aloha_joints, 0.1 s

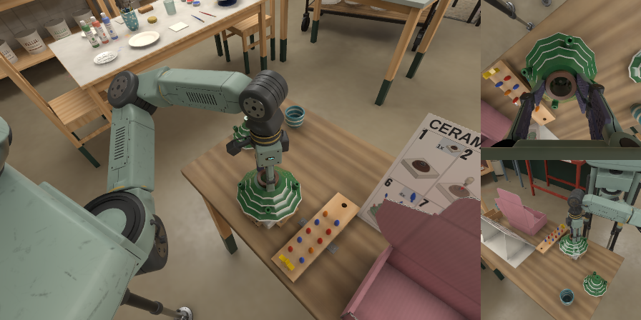R joints -43 106 64 126 61 100 142, 531 -143 131, 0 0 -100, 78 62 0, 55. Torso joints 562. Base. Camera 217 -320 650, 49 40 -78, 51 -85 -11
[-0.749, 1.858, 1.116, 2.202, 1.067, 1.742, 2.476, 0.45, 0.562, 0.000, 0.000, 0.000]

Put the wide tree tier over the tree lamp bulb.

[-0.749, 1.853, 1.122, 2.208, 1.073, 1.738, 2.474, 0.39, 0.563, 0.000, 0.000, 0.000]
